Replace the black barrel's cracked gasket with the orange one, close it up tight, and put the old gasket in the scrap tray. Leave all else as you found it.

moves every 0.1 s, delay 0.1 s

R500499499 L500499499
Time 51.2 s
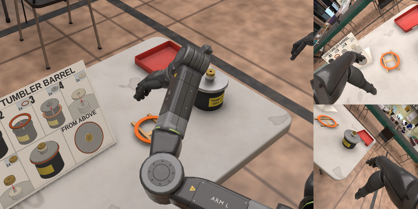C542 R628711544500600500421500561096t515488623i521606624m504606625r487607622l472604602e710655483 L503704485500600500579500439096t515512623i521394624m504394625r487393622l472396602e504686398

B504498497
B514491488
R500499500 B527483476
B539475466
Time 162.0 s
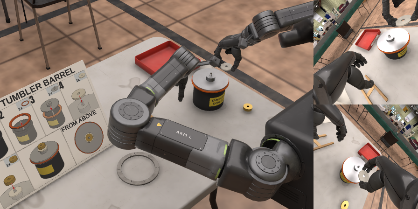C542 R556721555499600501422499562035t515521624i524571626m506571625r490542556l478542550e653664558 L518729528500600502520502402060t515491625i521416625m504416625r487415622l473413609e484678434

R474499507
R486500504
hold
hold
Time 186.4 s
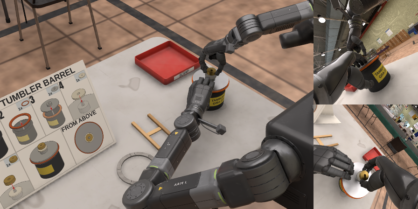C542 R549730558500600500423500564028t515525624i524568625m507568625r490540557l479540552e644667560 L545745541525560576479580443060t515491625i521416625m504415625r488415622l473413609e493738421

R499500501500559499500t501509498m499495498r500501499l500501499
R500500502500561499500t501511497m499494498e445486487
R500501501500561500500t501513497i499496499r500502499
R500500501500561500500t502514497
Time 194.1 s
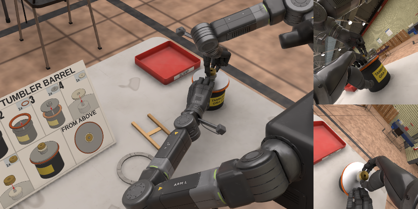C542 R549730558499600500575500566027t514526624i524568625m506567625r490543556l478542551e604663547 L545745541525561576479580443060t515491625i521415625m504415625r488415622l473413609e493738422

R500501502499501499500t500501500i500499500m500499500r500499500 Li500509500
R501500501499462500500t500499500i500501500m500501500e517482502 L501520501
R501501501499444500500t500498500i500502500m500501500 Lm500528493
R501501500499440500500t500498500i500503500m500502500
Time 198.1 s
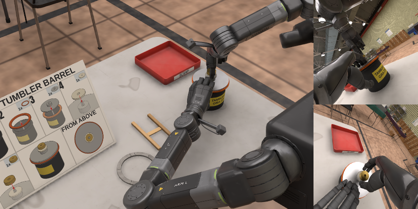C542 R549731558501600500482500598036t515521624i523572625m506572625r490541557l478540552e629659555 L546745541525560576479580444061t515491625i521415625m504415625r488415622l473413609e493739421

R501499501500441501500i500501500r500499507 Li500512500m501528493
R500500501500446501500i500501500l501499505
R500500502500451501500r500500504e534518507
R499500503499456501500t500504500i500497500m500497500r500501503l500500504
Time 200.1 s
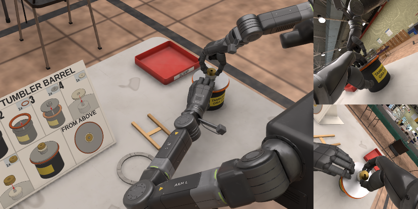C542 R549730558500600500419500559027t515526624i524568625m506569625r491541557l479541551e645669560 L546745541525560576479580443060t515491625i521416625m504415625r488415622l473413609e493738421

R499501502500558500500t501511497i499495499m500495498 Lm501527495
R499501502500561499500t501512497r499502499e446487489
R500501502500562499500t502514497
R500500502500561499500e446495484
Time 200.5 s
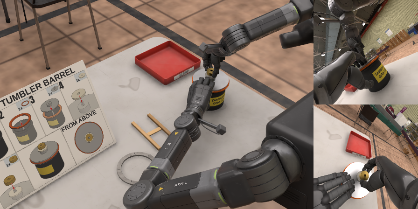C542 R549731558500600500488500599027t515525624i524567625m507568624r490543556l478542551e626665557 L545745541525560576479580443061t515491625i521415626m504415625r488415622l473413609e493739421

R500500502499561500500
R501501501499561499500e452494478 Li500512499m501528494e499496503
R501501501499561499500e455489473
R500500501500561499500e461493474
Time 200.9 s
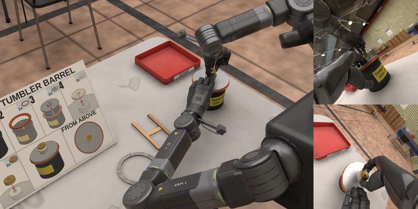C542 R549730558500600500565500576027t515525624i524567625m507568624r490543556l478542551e607662549 L545745541525560576479580443061t515491625i521415625m504415625r488415622l473413609e493738421

R500500501500551500500t502510498i499497499m499497499
R501501501499509500500t501503500i500499500m500499500 Lm501528493
R501501502499468500500t500499500i500500499m501500500e517489505
R501500501499445500500t500498500i500501500m501501500 Li499512499
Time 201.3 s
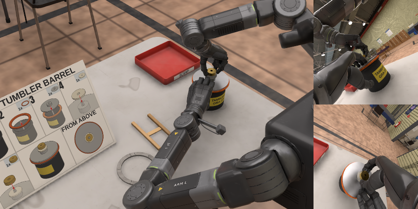C542 R549730558500600500579500561029t516524625i524568625m507569625r490543556l478542551e604661546 L545745541525560576479580443060t515491625i522416625m505415625r488415622l473413609e493738421

R501501500499440500500t499498500i500502500m500502500e536483511
R501500500499439500500t499498500i500503501m500503500
R501500500500439500500t499497500i500503500
R500500500500440501500m500501500e551500517
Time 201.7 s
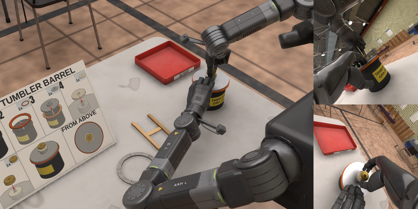C542 R549731558501600500508500600035t515521625i524571625m507571625r490543556l478542551e619657551 L545745541525560576479580443060t515491625i521416625m505415625r488415622l473413609e493739422

R500500500499440501500t500499500i500502500m500501500r500500503l500498504 Li499511500
R501500500499439501500r500499504l500499503e556511515
R501500501500441501500r500498507l501498506
R500500501500447501500i500501500m499501500l501499504
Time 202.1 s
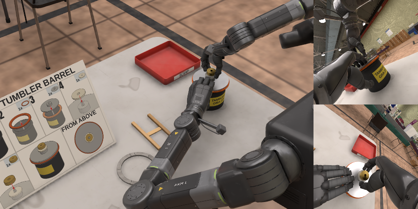C542 R549731557501600500432500573037t515520625i524572625m507572625r490542560l478540555e640660557 L545745541525560576479580443060t515491625i521416625m504415625r488415622l473413609e493739421

R500500502499454501500r500500503l500500503 Lm500527494
R499500502499457501500t500506500i500496500m500496501r500499503l500500503e521515505
R499500502499460501500
R499500501499461501500i500496500m500496500r500499502e507527508
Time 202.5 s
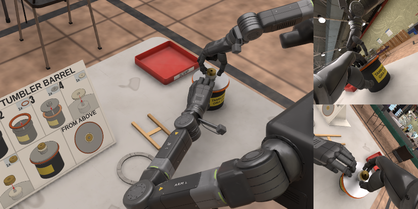C542 R549730557500600501402500521031t515524625i524570625m507570626r490540565l478539559e650667559 L546745541525560576479580443060t515491625i520416625m503415625r488415622l473413609e493738421

R499501501499470501500t500502499i500501500m500499499e504535509
R500501502499498500500t500507498i500499499m500497498r500501499l501500499e503520505
R500500502500525500500t501513497i499496499m500495498r500500497l501500497
R500501501500539500500t500512497 Li501511500
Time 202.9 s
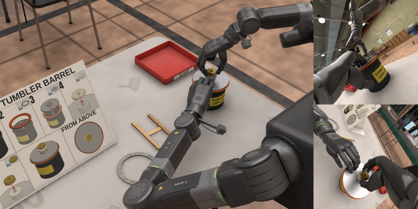C542 R549731557500600500401500512028t515527624i524569625m507570625r490540564l479539559e651674561 L546745541525560576479580444060t515491625i520416625m503415625r488415622l473413609e493739421

R499500501500544500500t501510498m499493499r500500497l501500497e488488498
R499500501500546500500t501512497i499495499m499492498r500500497l501500498
R499500501500551499500i499494499l501500498 Li501511499
R499500502500556499500r500500497l500500498e457484494
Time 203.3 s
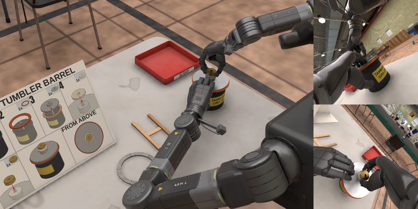C542 R549731557500600500427500568027t515527624i523568625m506569625r490540561l479539555e643669560 L546745541525560576479580443060t515491625i521416626m504415625r488415622l473413609e493739422

R500500502500559500500l500500498
R500500502500561500500i500495499r500501497l500500498e446488487 Li500511499m501528493
R500501502500561499500
R501501502500561499500r500501498l500501498e447497483
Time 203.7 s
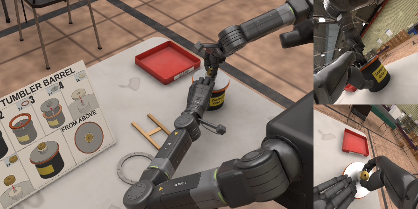C542 R549731558500600500501500600027t516526624i524568625m506569625r490540558l479539553e623665556 L546745541525560576479580443060t515491625i521416625m504415625r488415622l473413609e493738421

R501501502500560499500e452495480
R501501502500561499500e455489475 Le498496502
R501500502500560499500i499496499m500494498r500501499l500501499e461496478
R501500501500559500500t500512497e468507484
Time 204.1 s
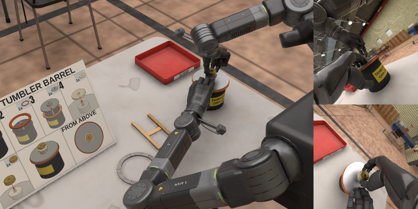C542 R549731558500600500575500566027t516526624i524567625m506568625r490541557l478541551e605663547 L546745541525560576479580443060t515491625i521416625m504415625r488415622l473413609e493738422

R501500501500527500500t500505499i500498500m500497499 Li500511500
R501500501500482500500t500499500i501500500m499500500r500499501l500499501e509489500
R502500501499450500500i500501500m500501500
R501500501500441500500t500498500i500502500m500502500
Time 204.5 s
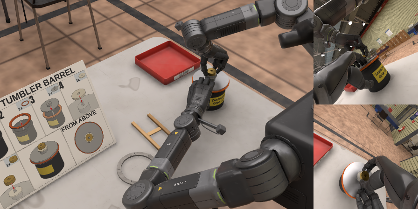C542 R549731558500600500572500570030t517524624i524568625m506569625r490541557l478540552e605661547 L546745541525560576479580443060t515491625i521416625m504415625r488415622l473413609e493738422

R501500501500439500500t499499500i500503500m500503500e540487514
R500500501500439501500t499498500i500503500m500503500
R500500501499439501500e552496517
R500500501499439501500
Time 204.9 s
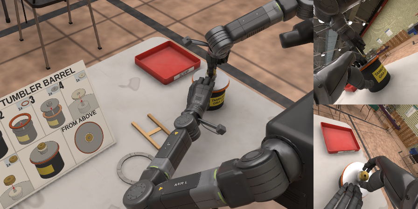C542 R549731558500600500497500600035t516522625i524571625m506572625r490541557l478540552e622657553 L546745541525560576479580443060t515491625i521416625m504415625r488415622l473413609e493738421

R500500501500439500500t499499500i500501500r500500502l501500502e556509516 Lm501527494
R501499501500439501500r500501505l501499504
R500499501500443501500i500501500m500501500r500500505l501499503e546516510
R500499502500450502500t500499500 Li499511500
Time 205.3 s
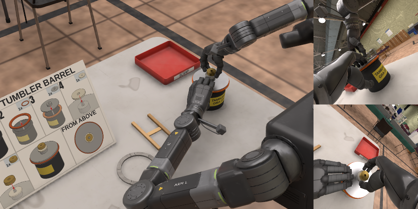C542 R549731558501600500425501566036t515521625i524572625m506573625r490541561l479539555e642662558 L546745541525560576479580443060t515491625i521416625m504415625r488415622l473413609e493738421

R499500502500455501500t500503500i500498500m500498500r500499505l500500504
R499500502499458501500t500506500i500496500m500496500
R499500501499460501500i500496500m500496500
R499500502499462501500i500496500m500496500e506531508
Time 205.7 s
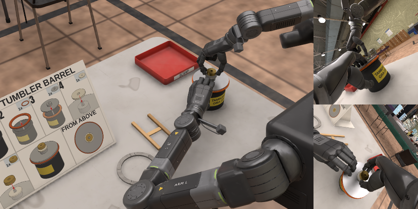C542 R549731558501600500401501513030t515524625i524569625m506570625r491540566l479539559e650670560 L546745541525560576479580443060t515491625i521416626m504415625r488415622l473413609e493738421

R500500502500473501500t500504499i499500500m501500500r500500499
R500500502500487501500t500509497i499498499m500498499r500500497l500500498
Rt500514496i499495499m500496498l501500497
R499500501r500500497 Li500511499
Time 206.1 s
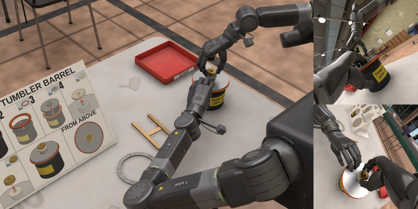C542 R549731558500600500401500488028t516526624i523569625m506569625r491540564l479539558e650676562 L546745541525560576479580443060t515491625i521416626m504415625r488415622l473413609e493738421

Rt499513497i499493499m500494498r500500497l501501497
R499500501500506500500
R499500501500520500500r500500497l500500498
R500500501500533500500m500495499r499500497l500500498
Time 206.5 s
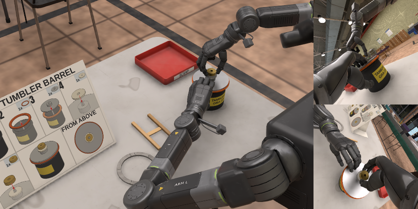C542 R549731558500600500400500499027t515526624i523568625m506568624r491540561l479540555e651674562 L546745541525560576479580443060t515491625i521416625m504415625r488415622l473413609e493738421

R500500501500540500500e497485497
R499500501499543500500t501513497r500501498l500501498
R499500502499546500500
R499500502500551499500
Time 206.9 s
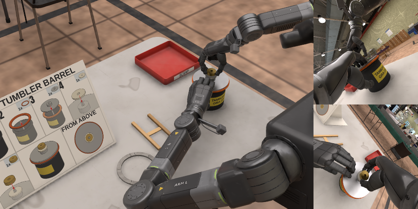C542 R549731558500600499416500554027t515527624i524568625m506568625r490540558l479541552e647669560 L546745541525560576479580443060t515491625i521416625m504415625r488415622l473413609e493738421

R499501502500556499500r499501499l500501499 Li500510500
R499501502500560499500e448485490
R500501502500561500500
R500500502500560499500t501513497i500496499m500496499r500501499e445493484
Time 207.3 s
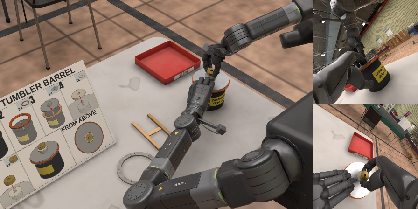C542 R549731558499600500479500598027t515526624i523567625m506568625r490541557l478542552e628664557 L546745541525560576479580443061t515491625i521415625m504415625r488415622l473413609e493738421

R500501502500562499500t501512497m500497499l500500499
R500501502500562499500i500497499r500501499e451499480
R501501501499561499500t502511497r500501499e455494476 Lm501528493
R501500501499560499500 Li500511499
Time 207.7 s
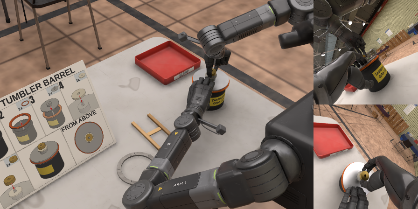C542 R549731558500600500558500581027t514526624i524567625m506568625r490542556l478542551e609663550 L546745541525560576479580443061t515491625i521415625m504415625r488415622l473413609e493738422

R501500501499560500500t503511498e468507484
R501501501499528500500t501505499i500499499m500499499
R501500501499484500500t499500500i499500500m500501500e507489499 Lm501528493
R502500501499451500500t500499500i500501500
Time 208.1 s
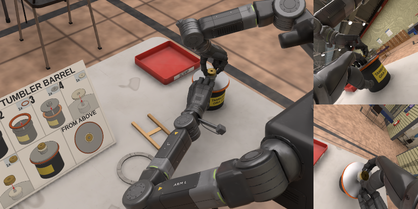C542 R549731558500600500584500555028t514525624i524568625m506569625r490543556l478542551e603663546 L545745541525560576479580443060t515491625i521416625m504415625r488415622l473413609e493738422

R501500502499441500500t499498500i500502500m500502500
R501501501499440500500t499498500i500503500m500502500e539486513 Li500511500
R501501501499439500500t499498500i500504500m500504500
R501500500499439500500t499498499i500502500m500502500
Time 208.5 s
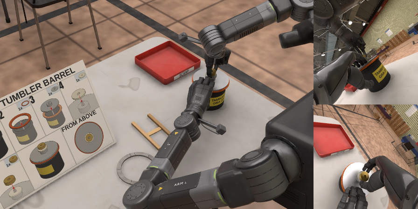C542 R549731558500600500517500598035t514521625i524571625m506571625r490543556l478542551e617657551 L545745541525560576479580443060t515491625i522416625m505415625r488415622l473413609e494738421

R501501500499439501500e556505518 Lm500528493
R500501500499439501500t500499500i500501500r500499502l500500502
R500500500500440501500t501500500m500501500r500498506l500499503e553514513 Li499511500
R500500501500444501500r500499505l501498506
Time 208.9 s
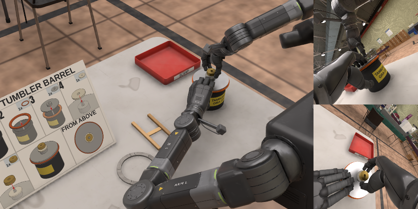C542 R549731558501600500439501579037t514520624i524572625m506572625r490541558l478541552e638661557 L546745541525560576479580443060t515491625i521416625m504415625r488415622l473413609e493738421

R500500501499451501500t501500500r500499503l501499504
R500501502499455501500t501502500i500499500m500499500r500499506l501499506
R499500502499458501500t501504501i500497501m500496501 Li500511499
R499500502499460501500r500500504
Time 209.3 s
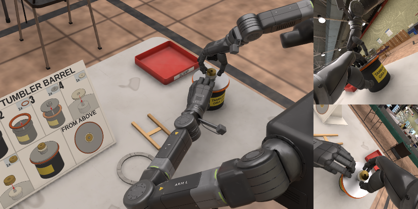C542 R550731558501600501403501526035t515522624i524572625m506572625r490540565l479539559e649668560 L546745541525560576479580443060t515491625i521416626m504415625r488415622l473413609e493738421

R499500501499462501500t500504500i500496500m500495500e503531508
R499500501499473501500t500503499m500498499
Rt500508498i499495499m500496498r500500498l500500498
R500500501500497500500t501513497i499494499m500494498r500500497
